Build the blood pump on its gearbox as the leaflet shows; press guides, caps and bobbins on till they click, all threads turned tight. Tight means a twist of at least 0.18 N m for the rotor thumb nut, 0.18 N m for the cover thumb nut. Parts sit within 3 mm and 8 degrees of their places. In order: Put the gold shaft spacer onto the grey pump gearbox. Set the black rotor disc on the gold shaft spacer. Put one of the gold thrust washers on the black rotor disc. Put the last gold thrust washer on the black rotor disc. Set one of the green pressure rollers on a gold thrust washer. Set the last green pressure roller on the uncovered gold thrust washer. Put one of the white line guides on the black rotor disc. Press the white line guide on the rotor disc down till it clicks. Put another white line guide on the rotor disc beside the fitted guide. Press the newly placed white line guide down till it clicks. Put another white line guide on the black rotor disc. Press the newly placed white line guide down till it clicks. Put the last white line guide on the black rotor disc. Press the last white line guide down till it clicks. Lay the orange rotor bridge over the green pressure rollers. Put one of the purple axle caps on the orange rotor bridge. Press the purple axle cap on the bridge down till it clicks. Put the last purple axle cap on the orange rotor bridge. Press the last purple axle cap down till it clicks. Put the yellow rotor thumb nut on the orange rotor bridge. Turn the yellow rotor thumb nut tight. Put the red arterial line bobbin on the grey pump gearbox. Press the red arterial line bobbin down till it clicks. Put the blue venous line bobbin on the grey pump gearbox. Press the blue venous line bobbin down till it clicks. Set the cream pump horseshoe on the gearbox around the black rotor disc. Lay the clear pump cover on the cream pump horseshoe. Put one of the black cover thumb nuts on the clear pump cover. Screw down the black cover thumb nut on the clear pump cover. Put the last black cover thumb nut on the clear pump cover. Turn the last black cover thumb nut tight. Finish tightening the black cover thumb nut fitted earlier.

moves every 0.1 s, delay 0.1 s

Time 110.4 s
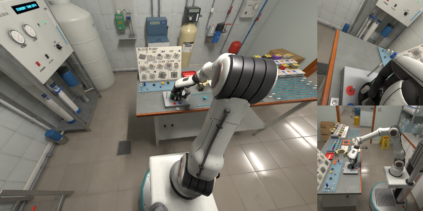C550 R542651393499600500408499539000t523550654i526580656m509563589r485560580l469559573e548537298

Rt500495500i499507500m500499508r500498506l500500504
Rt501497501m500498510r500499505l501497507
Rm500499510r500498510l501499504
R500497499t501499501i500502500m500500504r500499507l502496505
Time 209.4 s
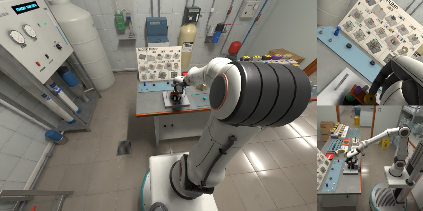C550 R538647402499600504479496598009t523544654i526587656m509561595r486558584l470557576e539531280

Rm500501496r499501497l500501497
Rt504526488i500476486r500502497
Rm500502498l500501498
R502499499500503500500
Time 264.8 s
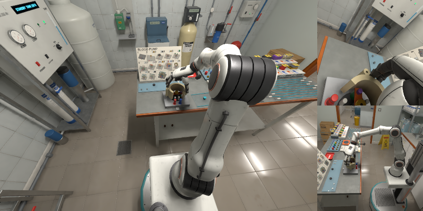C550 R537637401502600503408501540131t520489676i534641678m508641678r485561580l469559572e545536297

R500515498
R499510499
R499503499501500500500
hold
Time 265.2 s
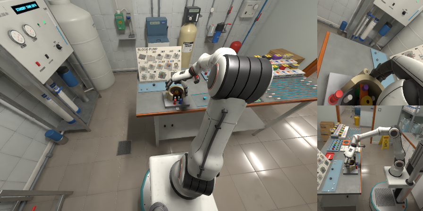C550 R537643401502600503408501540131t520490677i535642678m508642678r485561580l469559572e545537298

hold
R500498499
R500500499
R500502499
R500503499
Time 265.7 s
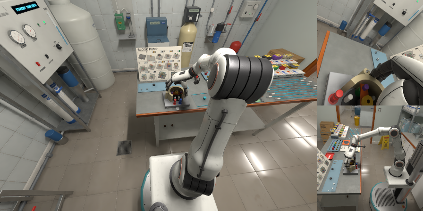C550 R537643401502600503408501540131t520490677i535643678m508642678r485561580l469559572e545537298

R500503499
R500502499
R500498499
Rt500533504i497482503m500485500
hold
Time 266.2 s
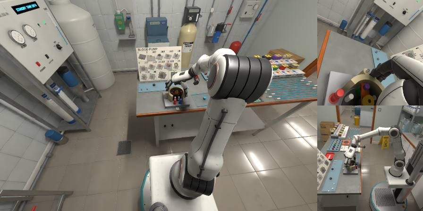C550 R537644401503600503408501540131t520490677i535643678m509642678r485561580l469559572e546537298

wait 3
Rt500516503i499491502m501492501
Rt499500500i500500501m500500501
Rt500499500i500501500m500501500
Rt500499500i500501500m500502500
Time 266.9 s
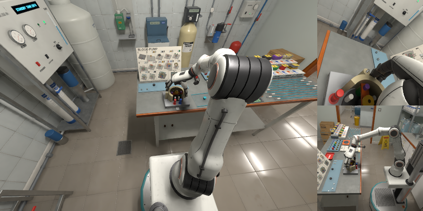C550 R537644401502600503408501540135t520488676i535645678m508643678r485561580l469559572e546537298

Rt501500500i500501500m500502500
Rt500499500i500502500m500503500
Rt501498499i499503499m500504500r500499502l501498504
R500499499t501498499i499503499r500497509
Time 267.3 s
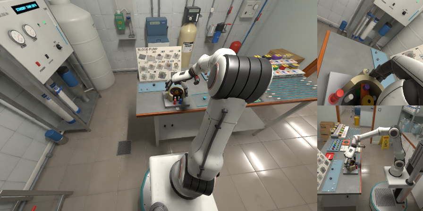C550 R537644401502600503408501540136t520485676i535647678m508646678r485561580l469559572e546537299

Rt501499500i498503499m501502500r500499507l501498508
Rr500499504l501498507
Ri500501500r500500503l500500505
Ri501499500r500500503l500500502
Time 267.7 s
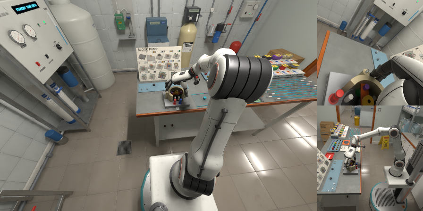C550 R537643401502600503408501540136t521484675i533650677m509649678r486558588l469556581e546537299

R500495499r500500503l501500503
R500487499r500500503l501500502
R500480499r500500503l501500502
R500479499r500499502l501500501
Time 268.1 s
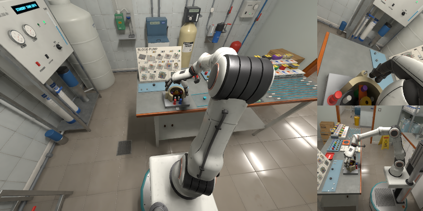C550 R537639401502600503408501540136t521484675i534649677m509649678r486558592l469556584e545536297

R500483499r500499502
R500489499
R500494499
R500497499
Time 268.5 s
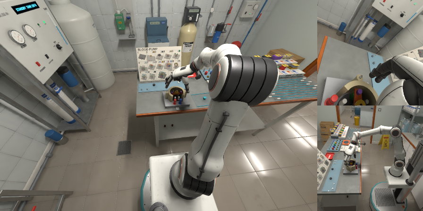C550 R537634401502600503408501540136t521484675i534649677m509649678r486557593l470556585e545536295

hold
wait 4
Ri498500500m499491500
Ri494500500m498458492
Ri490500500m498424462
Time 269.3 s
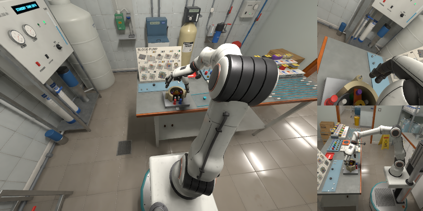C550 R537634401502600503408501540136t521484675i532649677m508634678r486557594l470556585e545536295

Ri490499500m500429437
Rm504459443
Rm502488469
Rm500497490
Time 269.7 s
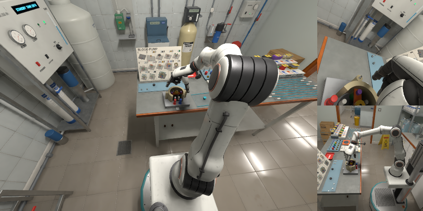C550 R537634401502600503408501540100t521484675i522648676m509563613r486557594l470556585e545536295

Rm500499493
R501498499t500503501i500498501
R502495499t500508502i499493502
R505492499t500511501i500489501
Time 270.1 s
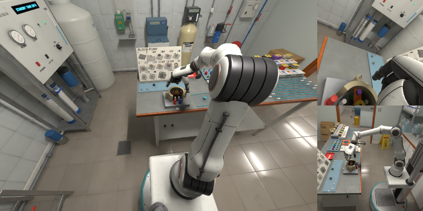C550 R537633401502600503408501540098t521485676i522647677m509562606r486557594l470556585e545536295

R510494500500502500500t500511501i500489501
R516499500499504500500t500511499i500491499
R520503500499505500500t500511500i500490500
R522505501500505500500t500511500i500489500
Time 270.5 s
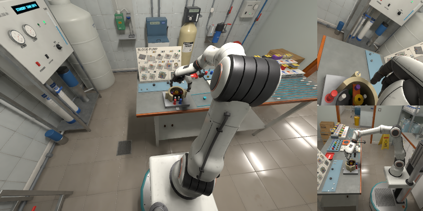C550 R544632402502600502410501544073t522502677i521630678m509562606r486557594l470556585e546536295

R523505501500505500500t500513500i500488500
R523505500500505500500t500511500i500489500
R523505500500505500500t500510500i500489498
R522505500500504500500t500509497i500489490
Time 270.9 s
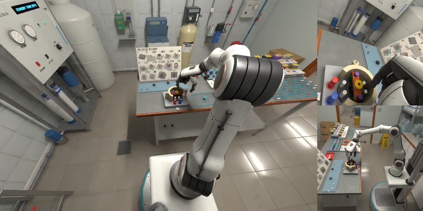C550 R554635402502600502414500551052t522516677i522616678m509562606r486557594l470556585e550537297

R523504501500504500500t500509490i501488483
R522504500500505500500t501510484i502489481
R522505500500505499500i502490488
R523505500500505499500t500503492i501491495
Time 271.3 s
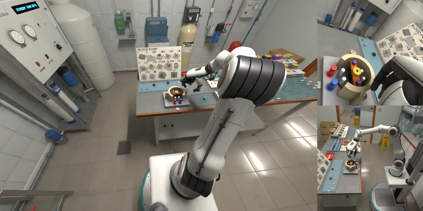C550 R564637403501600501418500557031t523528662i524599657m509562606r486557594l470556585e553538298

R523505501500505500500t501506492i500497499
R523505501500505500500t501506494i500497500
R522505500499504500500t501507497i500499500
R522504500500505499500t500501502i501494498m500500498r500500499l500500499
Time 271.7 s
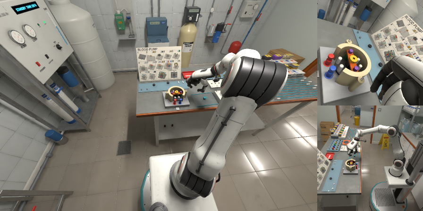C550 R574640403501600500422500563022t523535655i524595657m509562606r486557594l470556585e557540300

R522504500500505499500t500498500i500499500m500500499r500500501l500499500
R523505500500505500500t501503499m500501500
R522505500500504500500t501501498m500500501r500500501
R522505500500504500500t500504498i500499499l501500500
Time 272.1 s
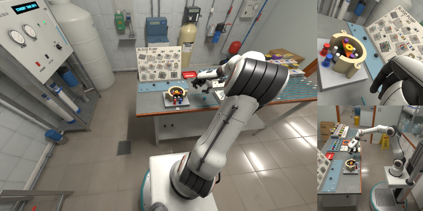C550 R584642404500600500427500568020t524537655i524594657m509562605r486557594l470555585e561542302

R522505500500506500500t500503500i500500499
R521506501500507499500i500501500
R516506500500506499500i500501500
R513506500500506500500i500500501
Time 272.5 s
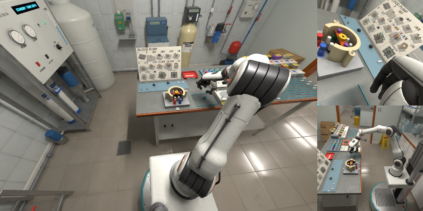C550 R593645404500600499434501575017t524539655i524594656m509562605r486557594l470555585e564544303

R512508500
R511510499
R510512499
R508512500
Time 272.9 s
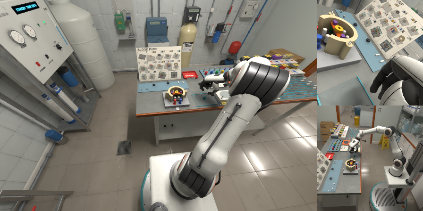C550 R598650404500600499436501577017t524540655i524594657m509562605r486557594l470555585e567546305

R507513500
R505514499
R503513499
R501512499
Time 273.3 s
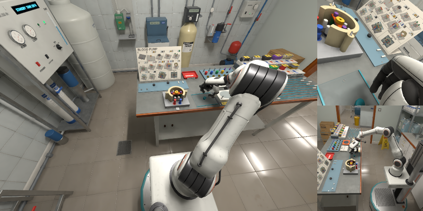C550 R600656405500600499436501577017t524540655i524594657m509562605r486557594l470555585e569548307

R501510499
R500508499
R499504499
R499500499
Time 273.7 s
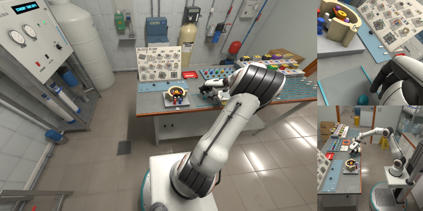C550 R601660405500600499436501577017t524540655i524594657m509562605r486557594l470555585e570550308

hold
hold
R498504498
R496510497
R496511497
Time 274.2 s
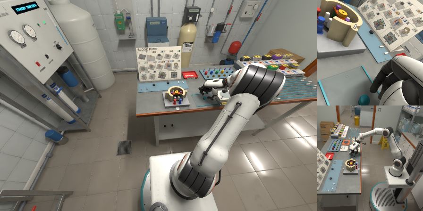C550 R600662404500600499436501577017t524540655i524594657m509562605r486557594l470555585e571550308

R497509498
R499507499
R500505499
R500502499
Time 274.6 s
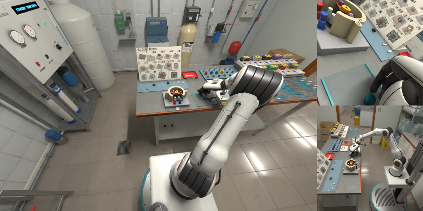C550 R600666404500600499436501577017t524540655i524594657m509562605r486557594l470555585e571551309

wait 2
Rt500502500i500497500
Rt500504500i500494500
hold
Rt500503499i501494499
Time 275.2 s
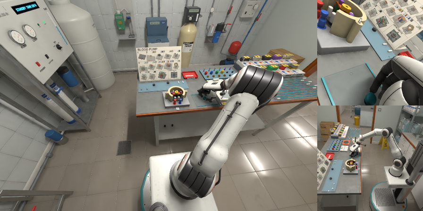C550 R600667404500600499436501577013t524542655i524591657m509561605r486557594l470555585e571551310

Rt500498499i501494499
R499499499i501494500
Rt500501499i500497499r500500499
Rt501509497i501494496m500500496r500500496l500501497
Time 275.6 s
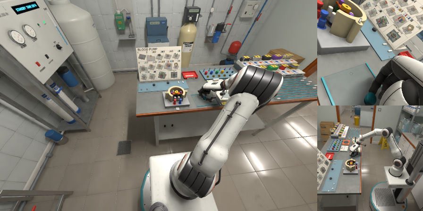C550 R600667404500600499436501577011t524541654i525586657m509561605r486557594l470555585e571551309

Rt502515495i502490494l501500496
Rt501515495i502489494m500500495r500500496l501501496
Rt501516495i502487494m500500495r500500496l501501496
Rr500500496
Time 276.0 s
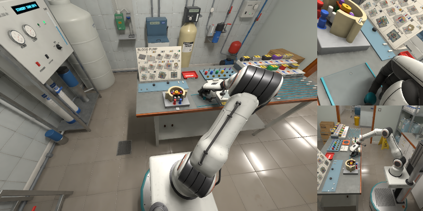C550 R600667404500600499436501577008t524544654i525585656m509562600r486557590l470556581e571551309

Rt502515494m500500496r500501496l501501497
Ri503486493m500500496r500501496l500501497
hold
R499496499m500500496r500501496l500501497
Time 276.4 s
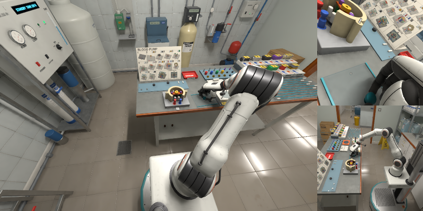C550 R600667404500600499436501577007t524545654i525585656m509562595r486558585l470557576e571551309

R499485499m500501496r500501496l500501497
R498470499
R494458499m500502498r499502498l500501498
R489452498
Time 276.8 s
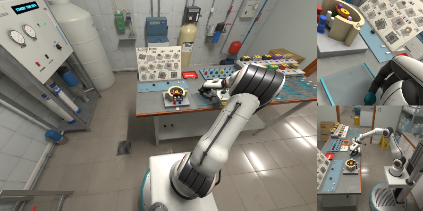C550 R599658404500600500436500577008t524545654i526585656m509563590r486559581l469559573e568547306

R481454499
R473458499500501500500m500501499r500502499
R464465498
R458474497499501500500
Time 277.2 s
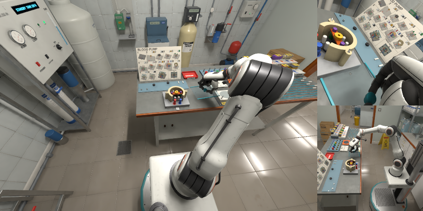C550 R591641404500600500437500577008t524545654i526585656m509564590r486560580l469559572e562542300

R453483498499502500500
R451490498
R450495497500501501500
R450498497501501501500
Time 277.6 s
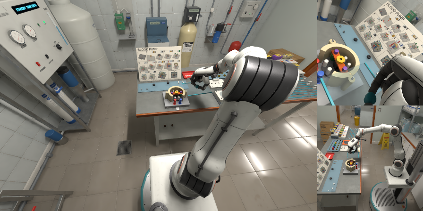C550 R569633403501600499439502579009t524545654i526585656m509565589r486561579l469559572e550535291

R451499497501501501500
R451499497500501501500
R454499498500501500500
R461500498501501500500
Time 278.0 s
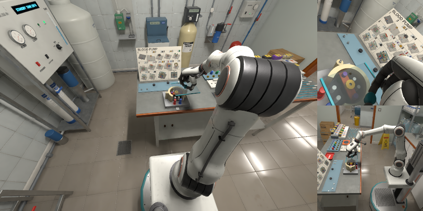C550 R548633402501600499440501580009t524545654i526585656m509565589r486561579l469559572e543532286

R474505498
R487508498
R496506499
R499501499500500501500
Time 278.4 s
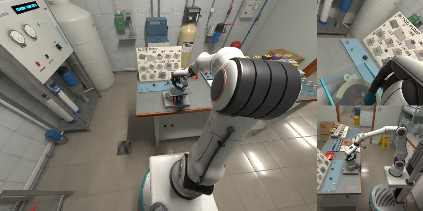C550 R538636402502600500441501580009t524545654i526585656m509565589r486561579l469559572e541532285

R500499499
hold
hold
hold
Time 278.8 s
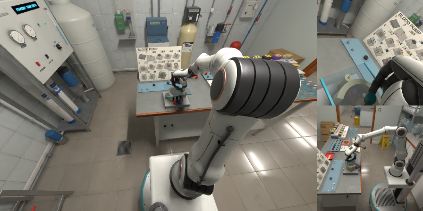C550 R537636402501600500441501581009t524545654i526585656m509565589r486561579l469559572e541532285

R501499499500501501500
R502501500501502501500
R502503500501502500500
R501504499501501500500
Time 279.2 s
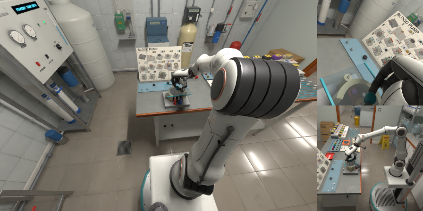C550 R538637402500600500442500582009t524545654i526585656m509565589r486561579l469559572e541532285

R500504499
R501504499
R501503499t503514494
R500503499
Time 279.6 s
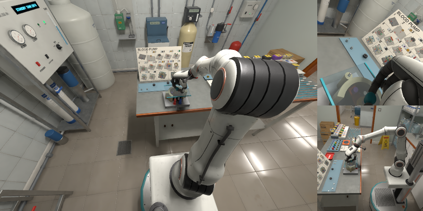C550 R538640402500600501443499582009t524545654i526585656m509565589r486561579l469559572e542532285

R500503499
R500504499
R500504499
R500503499
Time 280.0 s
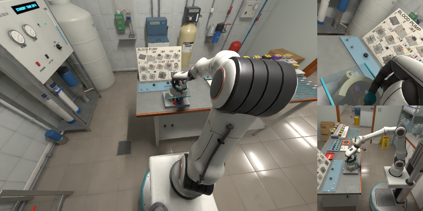C550 R538642402500600501443499582009t525545654i526585656m509565589r486561579l469559572e542532286

R500502499
R500502499500501500500
R500498499500500500500
hold
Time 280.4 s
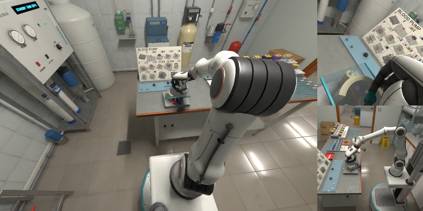C550 R538642403500600501443499582009t525545654i526585656m509565589r486561579l469559572e542532286

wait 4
Rt501508497i501492496
Rt500501500i500499500
Rt500499500i500501500
Rt500499500i500501500
Rt500498499i500502499
Rt500498499i500502499
Rt500495500i499506499m500498505r500499502l500499502
Rt500497500i499505500m500499508r500500505l501497508
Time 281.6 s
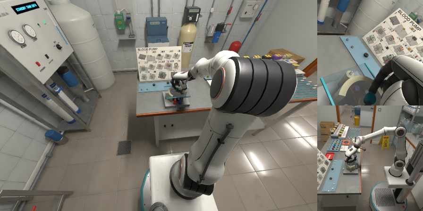C550 R538641403500600501443499582014t525541654i526589656m509564589r486561580l469559572e542532286

Rt500499501m500499508r500498506l500499506
Rm500500509r500497510l500499504
R500497499t499499500i499502500m500499508l501498504
R500487500t499499500m500499507r500498506l502498504
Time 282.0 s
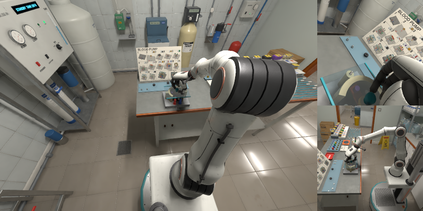C550 R538642403500600501443499582017t525539655i525593656m509563598r486559587l469557579e542532286

R499477505r500500503l501498504
R496480520r500500502l500500503
R493491536
R492504545499500500500
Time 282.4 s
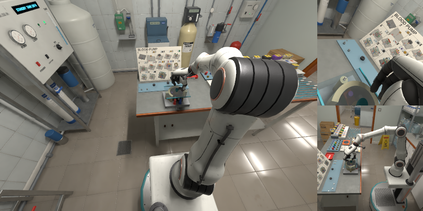C550 R537634407500600501443499582019t524538655i524595656m509562605r486557593l470555583e542533287

R491513545
R491517546
R491517546
R491517546
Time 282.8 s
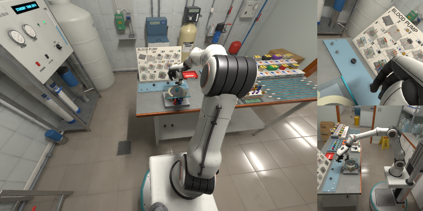C550 R533639426500600499443501582019t524538655i524595656m509562605r486557594l469555584e543540306

R491517545
R492517543501500500500
R492518540
R494521531
